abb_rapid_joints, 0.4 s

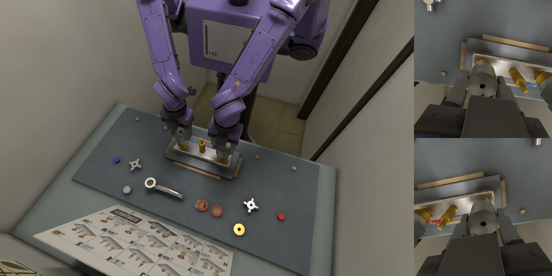R joints 149 -5 28 107 -1 -52 50, 444 -57 135, 0 0 -100, 2 -100 0, 52. L joints 153 -6 21 112 6 -48 41, 442 103 135, 0 0 -100, 2 -100 0, 52. Torso joints 766. Base. Camera 798 199 744, -50 -22 -83, -38 92 -2
T_ROB_R: MoveAbsJ [149.0,-5.2,28.3,106.9,-0.9,-51.6,49.7], vmax, fine, tool0;
T_ROB_R: g_MoveTo 51.6;
T_ROB_L: MoveAbsJ [153.2,-5.7,21.0,111.9,5.8,-48.4,40.5], vmax, fine, tool0;
T_ROB_L: g_MoveTo 51.5;
Set_torso [765.6];
Set_base [0.0,0.0,0.0];

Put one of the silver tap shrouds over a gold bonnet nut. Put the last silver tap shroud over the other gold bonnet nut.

T_ROB_R: MoveAbsJ [144.2,-7.8,26.5,107.1,-3.4,-44.6,48.1], vmax, fine, tool0;
T_ROB_R: g_MoveTo 46.1;
T_ROB_L: MoveAbsJ [148.0,-7.8,19.8,112.4,3.5,-40.6,38.5], vmax, fine, tool0;
T_ROB_L: g_MoveTo 45.5;
